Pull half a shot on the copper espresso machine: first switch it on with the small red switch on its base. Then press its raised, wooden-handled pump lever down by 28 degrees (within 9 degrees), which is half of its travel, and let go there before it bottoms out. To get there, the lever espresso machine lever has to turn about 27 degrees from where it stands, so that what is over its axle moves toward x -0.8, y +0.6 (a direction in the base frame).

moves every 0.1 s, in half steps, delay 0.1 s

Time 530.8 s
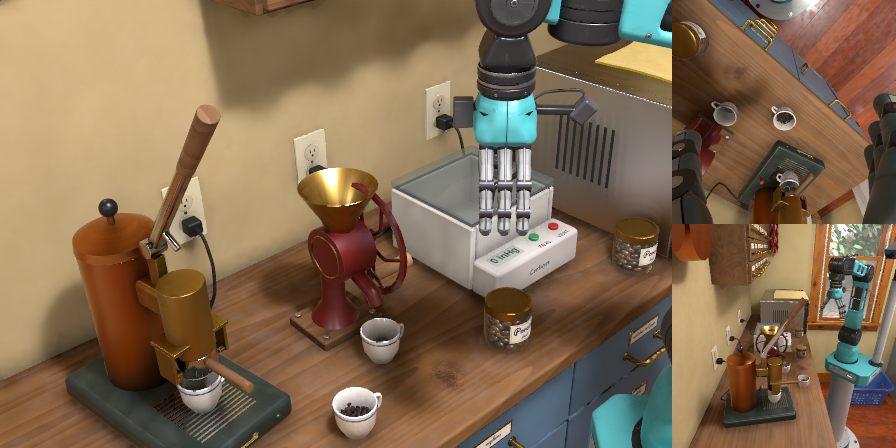C531 R536615450500600500489500401106t500436622i519562623m500562623r481562623

hold
R490508503t500503500i500496500m500496500r500496500
R473522510500498503500t500507500i500493500m500493500r500493500
R454540518501498506500t500510500i500491500m500491500r500491500
R440552523503496510500t500510499i500490499m500490499r500490499
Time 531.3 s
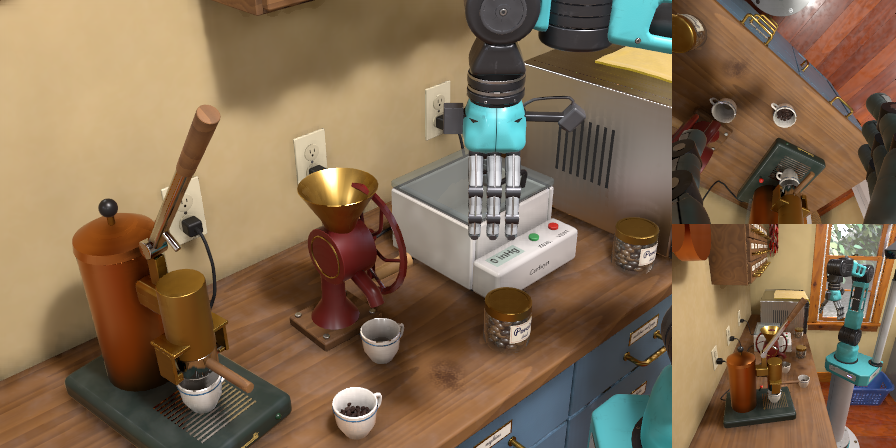C531 R533618451499600500490500401101t500441622i519557624m500557624r481557624

R431560528504496511500t500509499i500490499m500490499r500490499
R428564533503494512500t500508500i500489500m500489500r500489500
R422568537503494512500t500506500i500489500m500489500r500489500
R425564536505494514500t500506500i500489500m500489500r500489500
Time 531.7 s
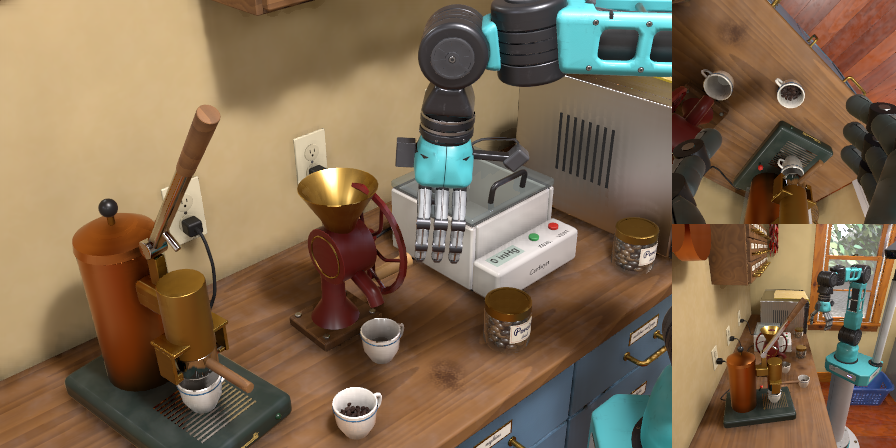C531 R517632458491600502493501400078t500451622i519544623m500544623r481544623

R424564538505494514500t500507500i500490500m500490500r500490500
R424564538505494514500t500508499i500495500m500495500r500495500
R420564540506494512500t500509499i500496500m500496500r500496500
R423562540505494514500t500510500
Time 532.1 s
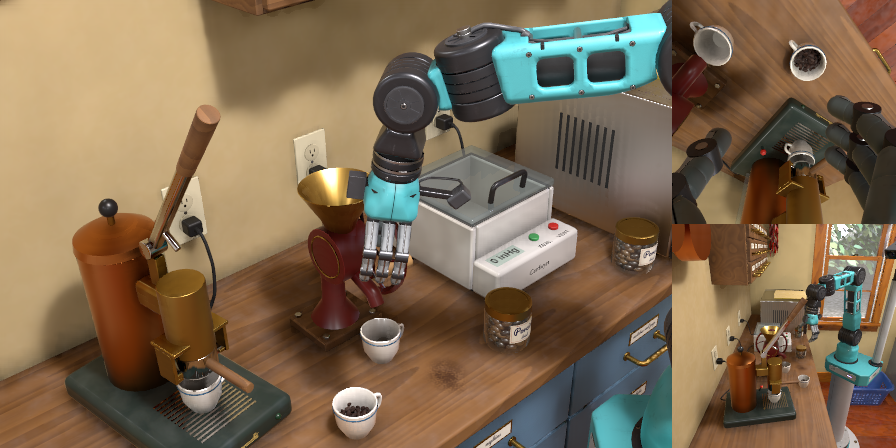C531 R500646466482598504497504400061t500458622i519534623m500534623r481534623

R422560541505494514500t500504500i500496500m500496500r500496500
R422558541503494512500t500499500i500499500m500499500r500499500
R420558540503496512500t500501500
R420558543503496512500t500502500i500499500m500499500r500499500
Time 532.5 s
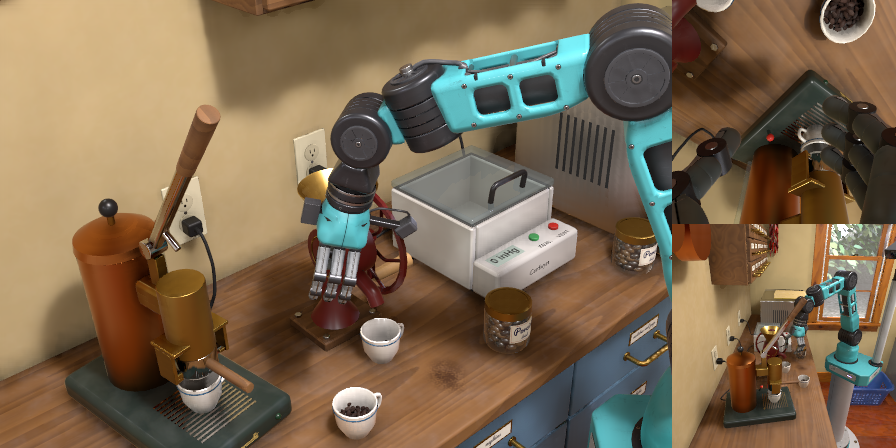C531 R483659475473596506501506400054t500463622i519531623m500531623r481531623

R420556543503494512500t500510499i500496500m500496500r500496500
R419556544503496512500t500501500i500501500m500501500r500501500
R426550542503496510500t500502500i500501500m500501500r500501500
R435544536502496507500t500499500i500502500m500502500r500502500
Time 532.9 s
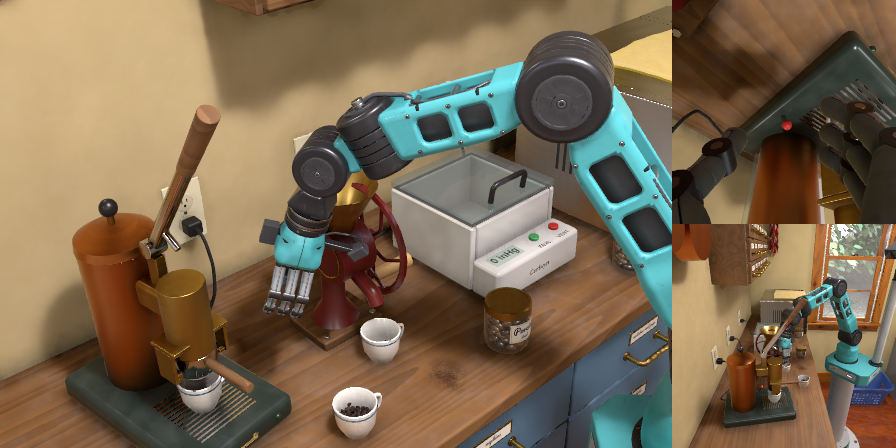C531 R466672484465594507504509400048t500467622i519530623m500530623r481530623

R451534528502498507500
R464524521
R482512511
hold
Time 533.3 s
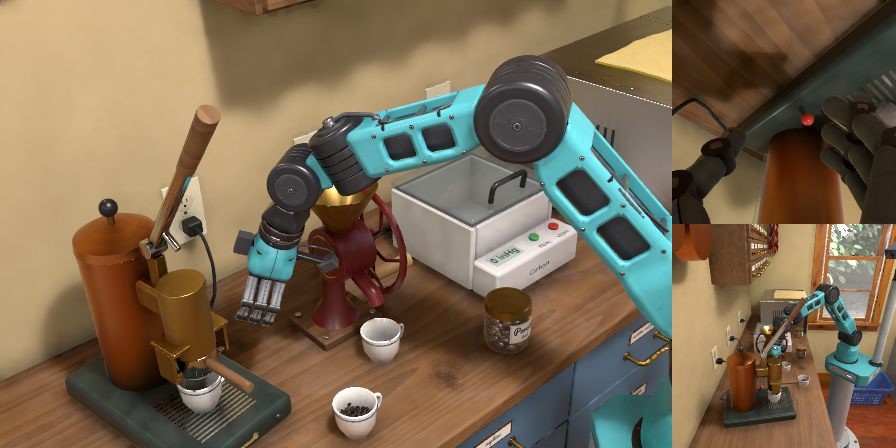C531 R456678490462592507505510401050t500467622i519531623m500531623r481531623

hold
R498504499
R492524497
R484548495
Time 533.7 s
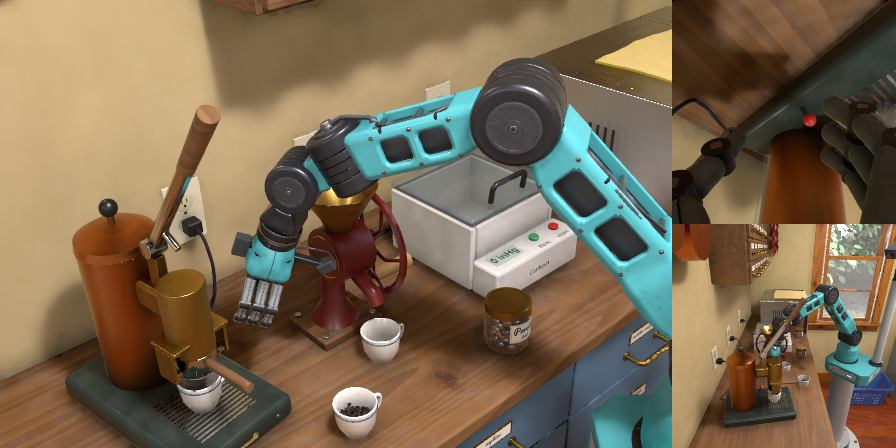C531 R455680490462592508505510401050t500467622i519531623m500531623r481531623

R478556496
R476552499
R476538505
R478526509
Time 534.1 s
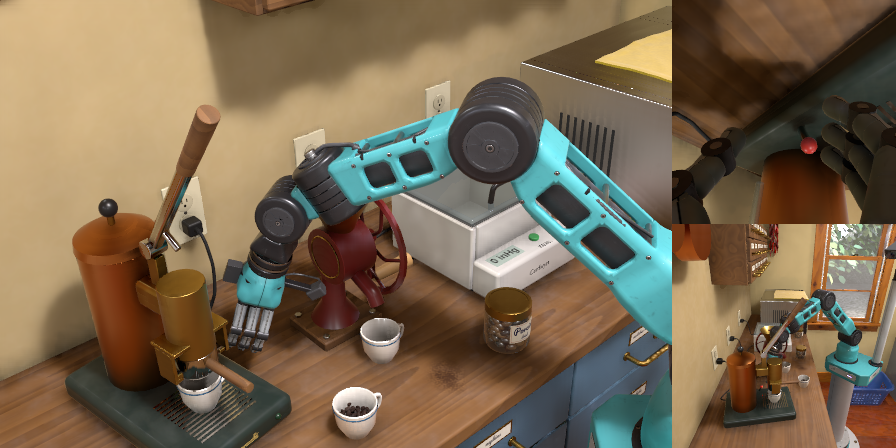C531 R451691489462592507505510401050t500467622i519531623m500531623r481531623

R479512514
R478504519
R477500520
R480500517
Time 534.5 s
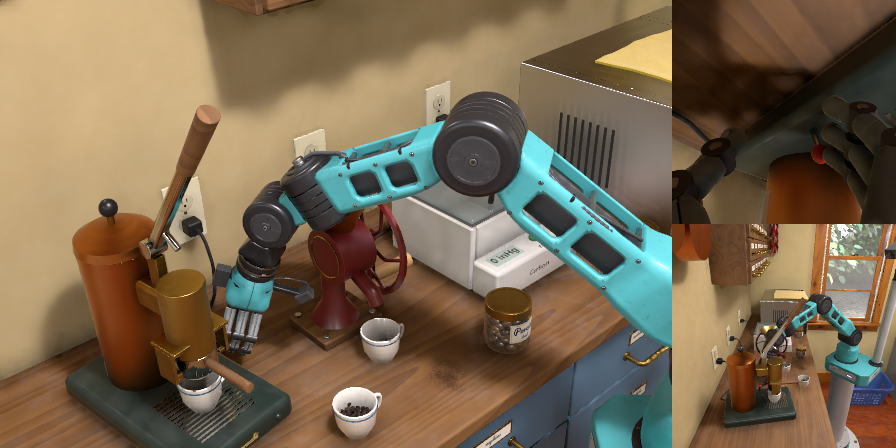C531 R446693493462592507505510401050t500467622i519531623m500531623r481533623

R488500509
hold
R499500502
hold
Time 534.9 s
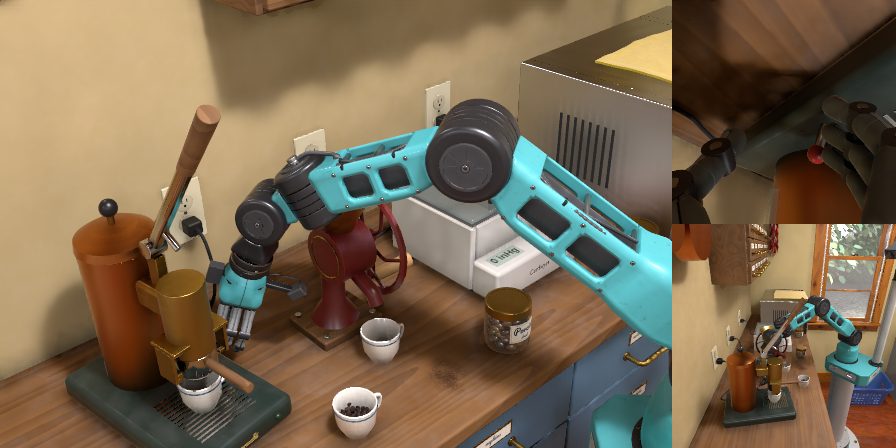C531 R444693494462592507505510401050t500467622i519531623m500531623r481532623

R501496498
R508480496
R515460494502498501500
R526442485502494507500
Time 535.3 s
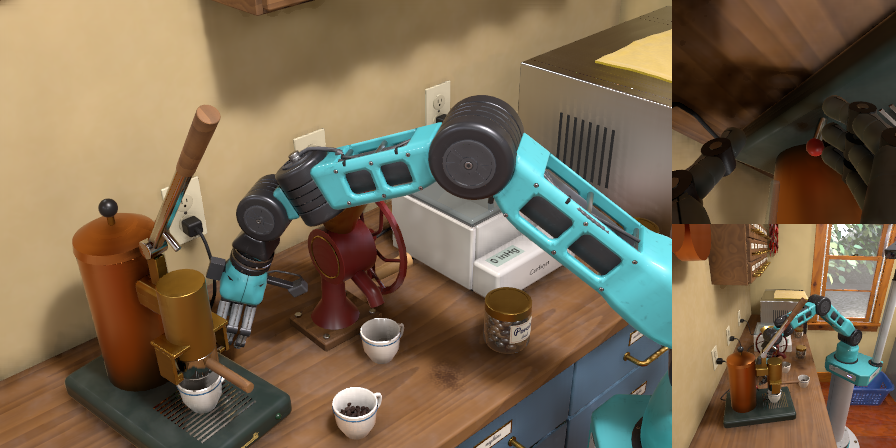C531 R445690494462592508505510401050t500467622i519531623m500531623r481532623

R538426473503490512500
R548418466507484518500
R551416458508480523500
R553416452508478526500
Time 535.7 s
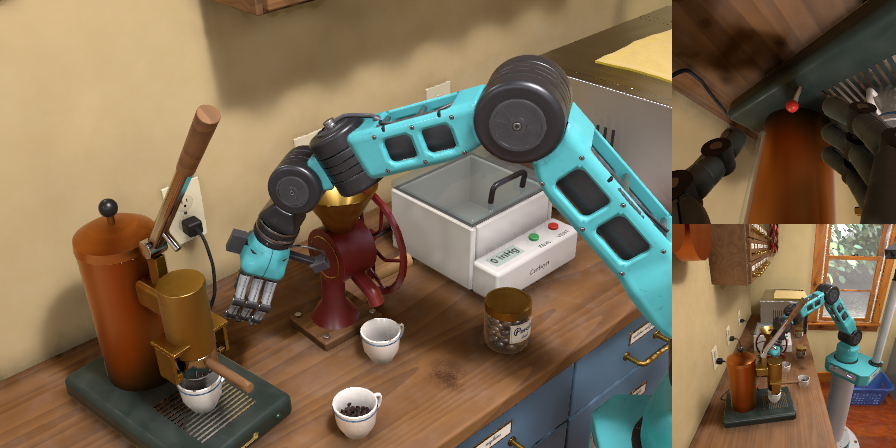C531 R453674488451587507513515402050t500467622i519531623m500531623r481532623

R553416452511478526500
R550414453511478526500
R546410452508478526500
R539410454508478526500
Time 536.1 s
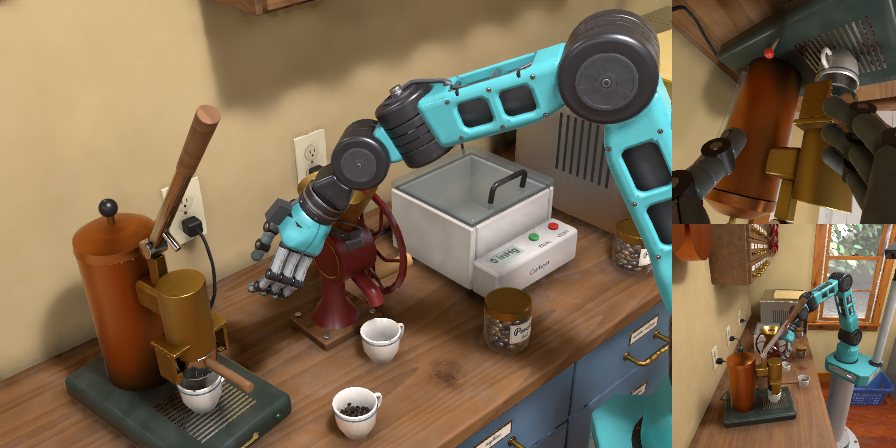C531 R464655478434575504524526406050t500467622i519531623m500531623r481532623

R532406457509478524500
R526404459509478524500
R520400460508478526500
R513400462508478526500
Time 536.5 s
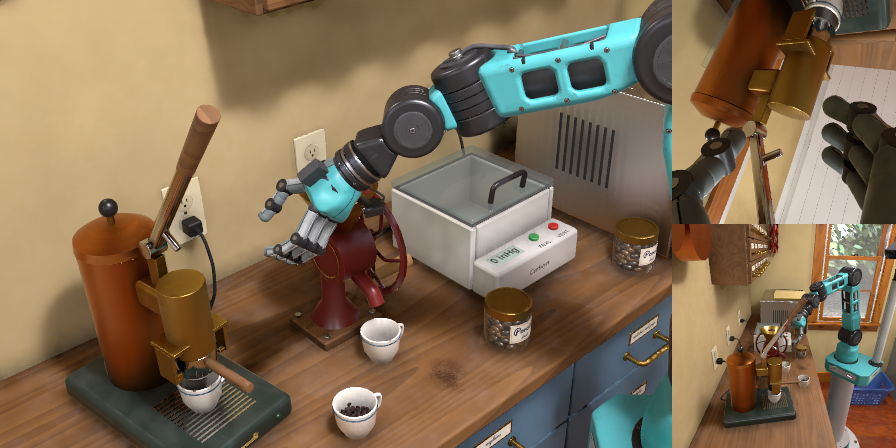C531 R470634468421561496533538413050t500467622i519531623m500531623r481532623

R505398464510478527500
R498400466510478527500
R491398468509480524500
R485408474507486518500
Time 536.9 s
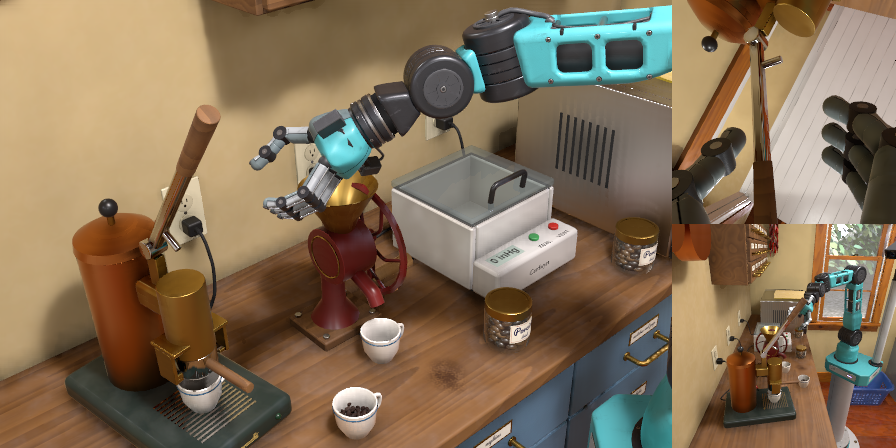C531 R471611460412545487537551422050t500467622i519531623m500531623r481532623

R484426478503490510500
R485446486
R487464490
R492482494499500502500
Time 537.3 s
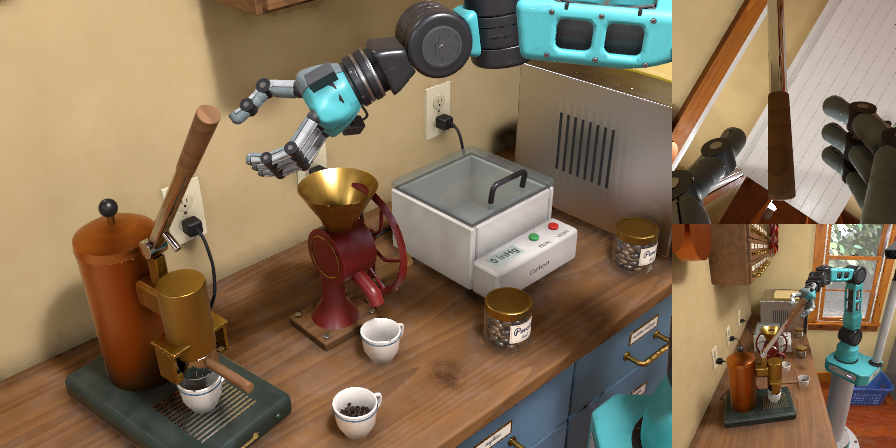C531 R468597456410540482539555426050t500467622i519531623m500531623r481532623

hold
hold
hold
R475494486t500503500i500497500m500497500r500496500
R450490470t500507500i500493500m500493500r500493500
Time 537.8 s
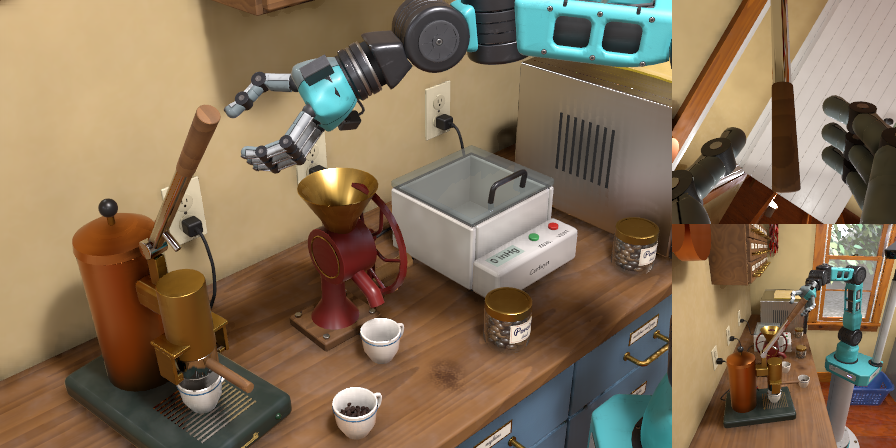C531 R467595456410539482538555426050t500467622i519531623m500531623r481532623

R444492465t500510500i500490500m500490500r500490500
R453490472t500512500i500488500m500488500r500489500
R466494479t500512500i500488500m500488500r500488500
R481496488t500503500i500498500m500498500r500498500
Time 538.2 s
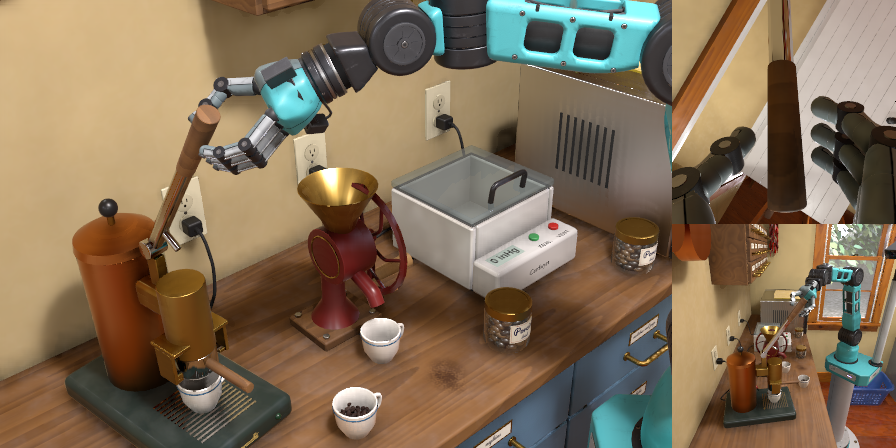C531 R457593449410539482539555426033t500475622i519522623m500522623r481523623

R491498496t500511496i500494498m500494498r500494498
Rt500502500i500499500m500497500r500497500
R500500500t500501500i500499500m500499500r500499500
R504502498502500501500t500507498i500495499m500497499r500497499
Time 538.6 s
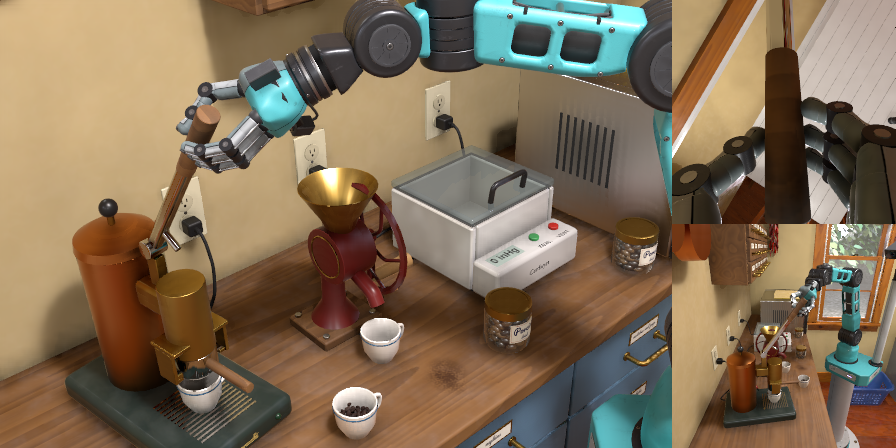C531 R454593447410539482539555426018t500483620i519518623m500516623r481516622

R508508493505500506500t500514494i500491497m500493497r500493497
R515516486508500509500t500515494i500491497m500493497
R526528479514500515500i500490497m500492498r500495499
R533540472519500522500t500511496
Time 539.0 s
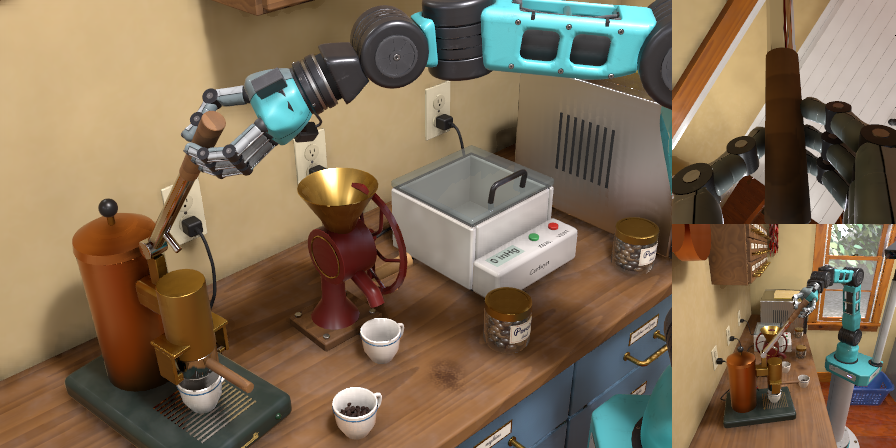C531 R456594446408536483536558427014t500486620i519517623m500515622r481511621

R536548472522500524500t500510496i500491497m500493498r500499500
R535552474524500525500t500508497r500501500
R532554477524502525500i500492498m500494499r500501501
R527550480520502523500t500507498r500502501
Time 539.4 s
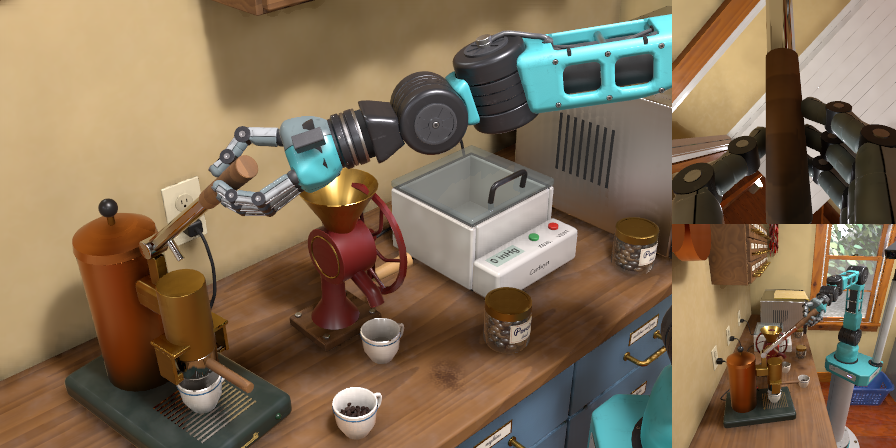C531 R463604440403522487525574438014t500486620i519517623m500515623r481509621

R521542486517500518500t500506498m500495498
R514532491512500514500i500493498m500495498
R507516498t500505498r500501500
R502506501r500502500
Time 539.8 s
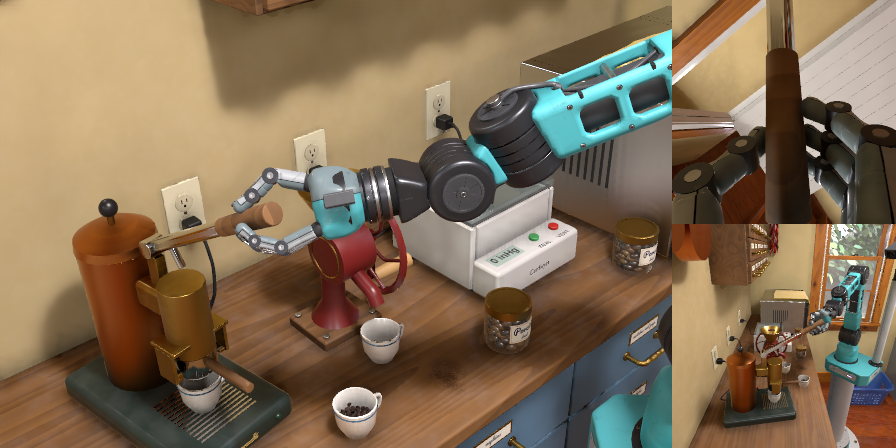C531 R467612436401509490513584447015t500485621i519517623m500515623r481510621

R500500503t500504499m500496499
Ri500494499
Rt500503499i500495499m500497499
Rt500501499i500498499m500499499
R502498504t500500499i500500499m500500499
R505498504i500501500m500501500
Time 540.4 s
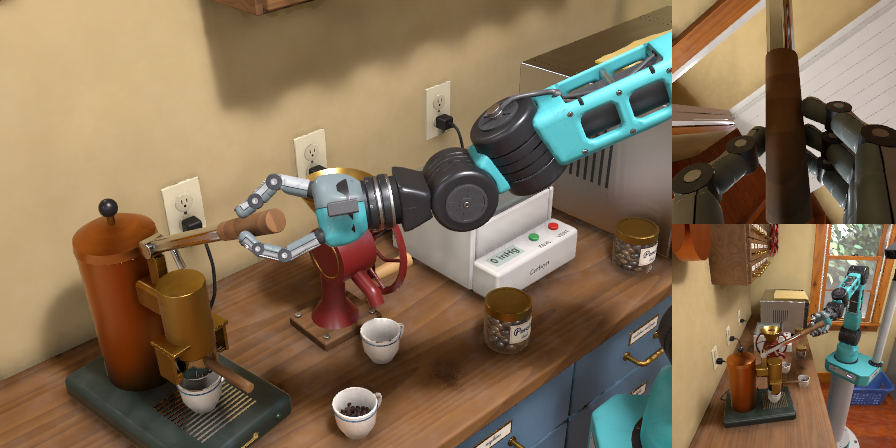C531 R468613435401509490513584448017t500484621i519518623m500516623r481512621

R510498503500500500500t500499500r500501500
R532498504i500501500m500500499r500502500
R558496506t500497500i500503500m500501499r500504500
R583492510t500493500i500506500m500506499r500507500
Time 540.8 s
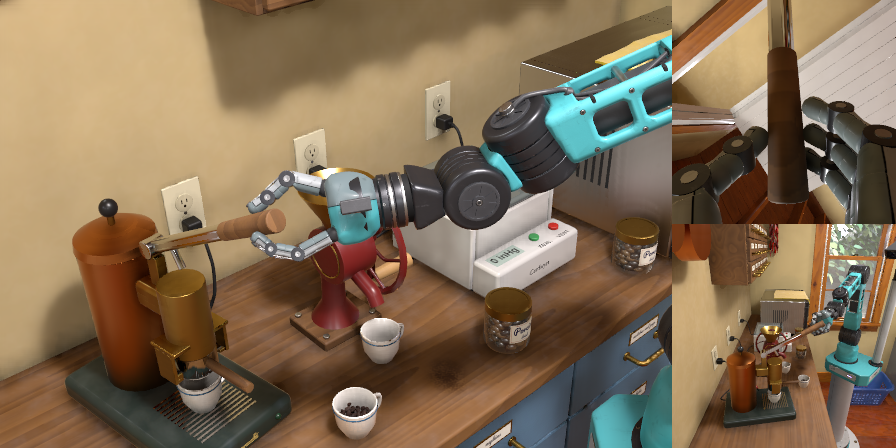C531 R473613436401509490513584448021t500482621i519519623m500518623r481517623

R597490510t500489500i500509500m500510500r500510500
R593492510t500487501i500511500m500511501r500514501
R574494508t500487501i500512500m500512501r500513501
R540498503t500487500i500512499m500512500r500512500
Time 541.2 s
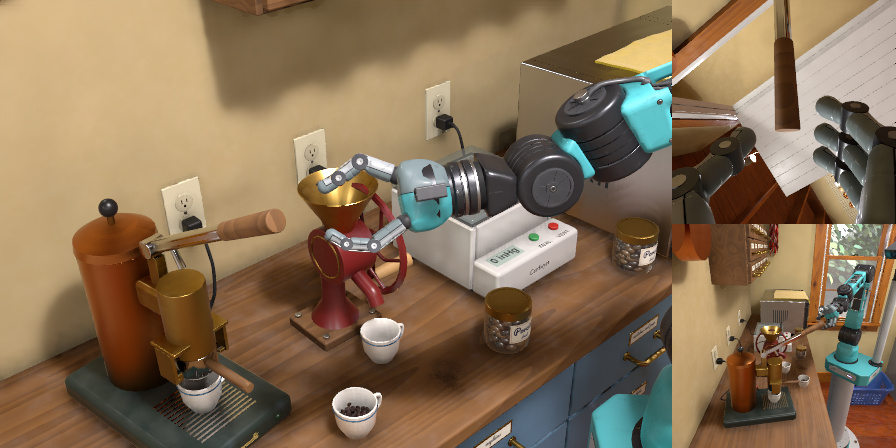C531 R492611438401508490512584448041t500472622i519529623m500528623r481528623

Rt500487500i500512500m500512500r500512500
Rt500487500i500512500m500512500r500512500
Rt500487500i500512500m500512500r500512500
Rt500487500i500512500m500512500r500512500
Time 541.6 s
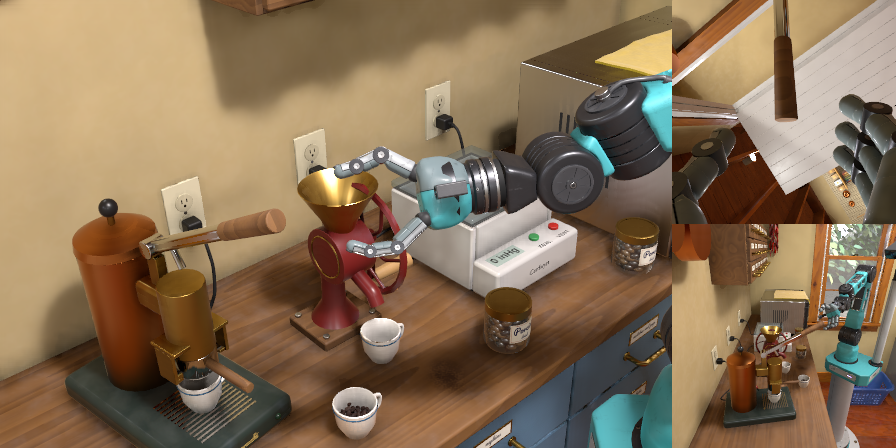C531 R495611439401509490513584448070t500458622i519543624m500542624r481542623

Rt500488500i500512500m500511500r500512500
Rt500489500i500509500m500510500r500510500
Rt500488500i500507501m500510500r500508501
Rt500492500i500506500r500506500
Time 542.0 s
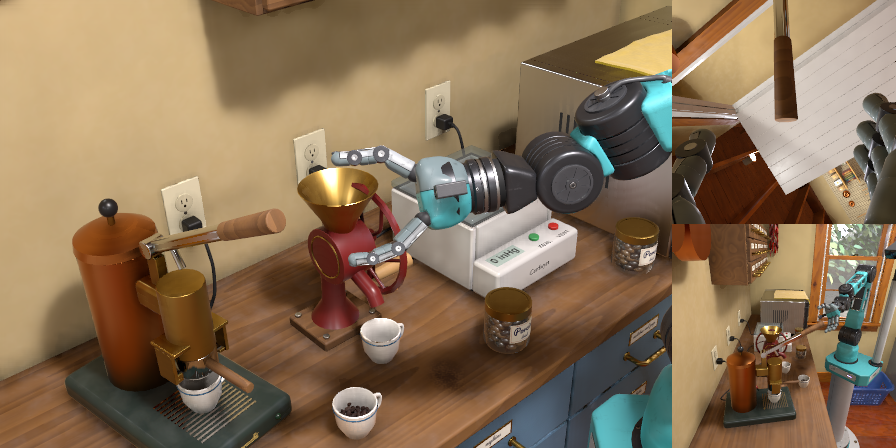C531 R495611439401509490513584448097t500444622i519557624m500556624r481556623

Ri500504499m500505499r500505499
Rt500496499i500502499r500503499
hold
Rr500501500
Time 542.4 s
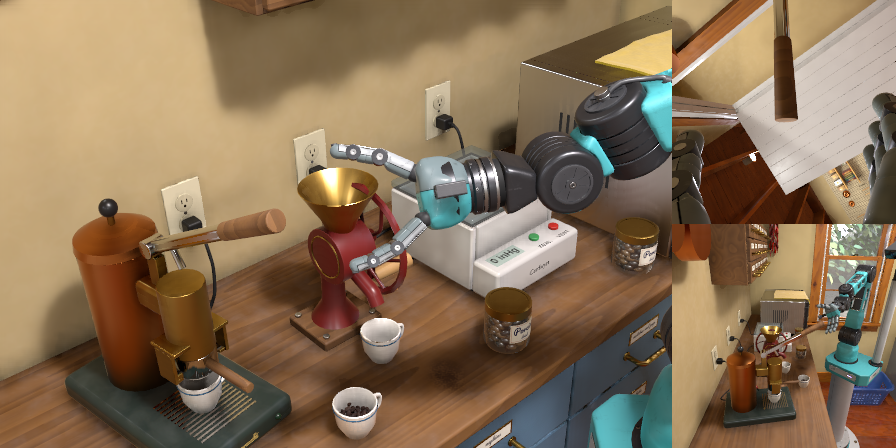C531 R495611439401509490513584448106t500437622i519562623m500563623r481562623

hold
hold
hold
hold
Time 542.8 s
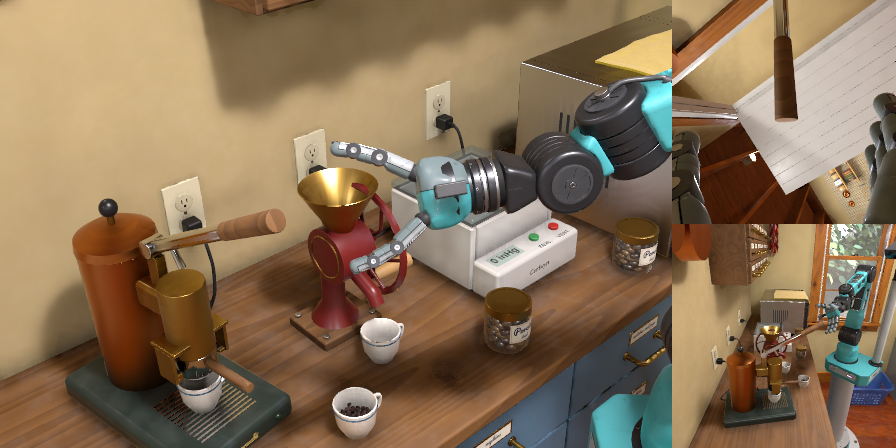C531 R495611439401509490513584448106t500435621i519562623m500563623r481563623

hold
hold
hold
hold
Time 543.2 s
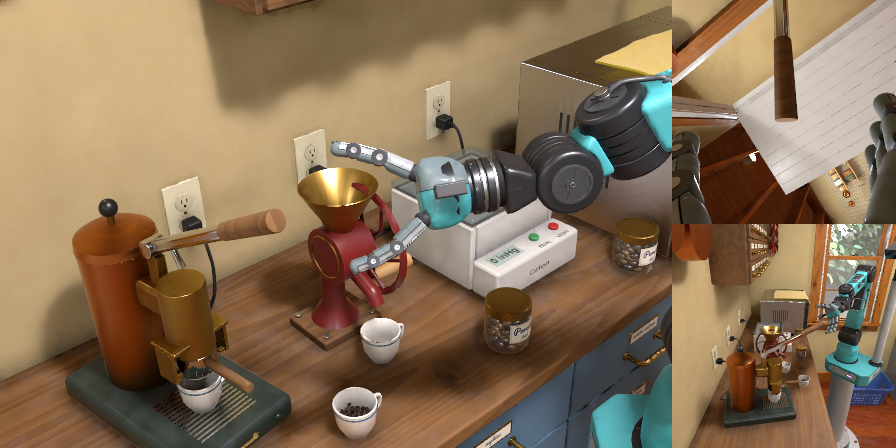C531 R495611439401509490513584448106t500435621i519562623m500563623r481563623

done
